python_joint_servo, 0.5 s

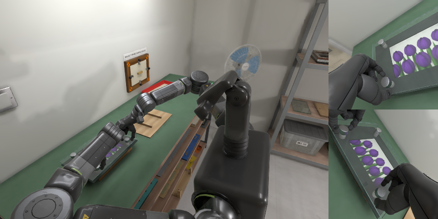R joints 122 38 -109 106 82 -53 44, 535 -86 78, 0 -1 -100, 87 50 -1, 19, tips 15 23 124, 15 70 126, 7 43 74, -10 40 66, -22 40 59. L joints 117 33 -101 109 67 -84 92, 533 113 77, 0 0 -100, -97 -25 0, 18, tips 15 -24 124, 15 -71 126, 6 -43 74, -10 -41 66, -21 -39 59. Torso joints 197. Base. Camera 43 441 652, 41 -76 -50, -88 -48 1
right.servo_j([2.130, 0.665, -1.900, 1.852, 1.430, -0.920, 0.765])
right.gripper.move(0.019)
right.move_thumb(0.015, 0.023, 0.124)
right.move_index(0.015, 0.070, 0.126)
right.move_middle(0.007, 0.043, 0.074)
right.move_ring(-0.010, 0.040, 0.066)
right.move_little(-0.022, 0.040, 0.059)
left.servo_j([2.043, 0.578, -1.769, 1.903, 1.174, -1.469, 1.611])
left.gripper.move(0.018)
left.move_thumb(0.015, -0.024, 0.124)
left.move_index(0.015, -0.071, 0.126)
left.move_middle(0.006, -0.043, 0.074)
left.move_ring(-0.010, -0.041, 0.066)
left.move_little(-0.021, -0.039, 0.059)
torso.move(0.197)
base.move(0.000, 0.000, 0.000)

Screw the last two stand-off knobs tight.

right.servo_j([1.795, 0.663, -1.489, 1.535, 1.941, -1.138, -0.530])
right.gripper.move(0.016)
right.move_thumb(0.015, 0.026, 0.124)
right.move_index(0.015, 0.067, 0.126)
right.move_middle(0.006, 0.043, 0.074)
right.move_ring(-0.010, 0.040, 0.065)
right.move_little(-0.021, 0.040, 0.059)
left.servo_j([2.096, 0.295, -1.879, 1.605, 1.461, -1.825, 2.301])
left.gripper.move(0.016)
left.move_thumb(0.015, -0.026, 0.124)
left.move_index(0.015, -0.067, 0.126)
left.move_ring(-0.010, -0.040, 0.066)
